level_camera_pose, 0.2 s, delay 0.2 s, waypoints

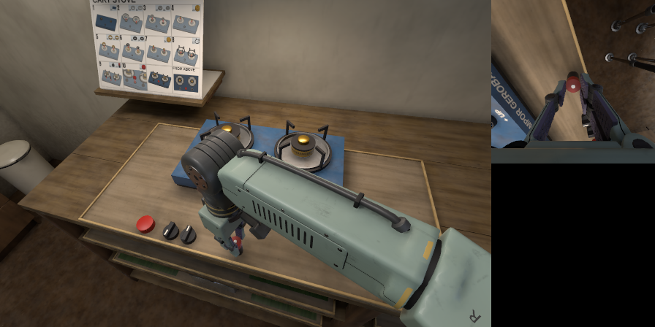R -60 482 219, 0 100 0, -60 0 -80, 24. Base. Camera 554, -6 74 67, 100 8 0
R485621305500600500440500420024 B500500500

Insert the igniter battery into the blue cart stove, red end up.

R485618305500600500440500420014
